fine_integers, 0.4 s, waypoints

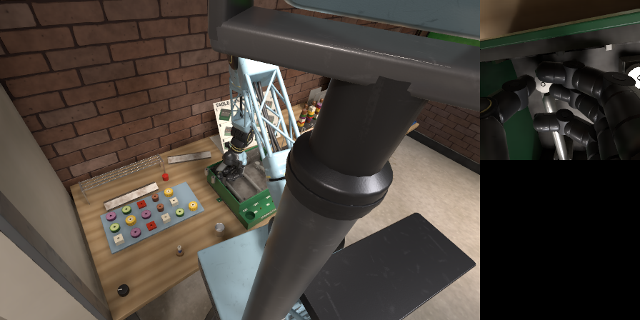R 616 -67 52, 0 18 -98, -3 -98 -18, 17, tips 0 -43 179, 30 -15 154, 0 -3 169, -30 -19 145. Base. Camera -126 310 947, 63 -37 -68, -43 -90 9
61584,-6721,5225,-29558,483,27,1700,0,-4321,17877,3034,-1508,15353,0,-291,16887,-3034,-1938,14502,0,0,0

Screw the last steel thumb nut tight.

61312,-5787,4867,-29342,3986,-298,282,0,-2903,17681,3034,-1473,15379,0,-1393,16186,-3034,-1949,14576,-4,0,-5
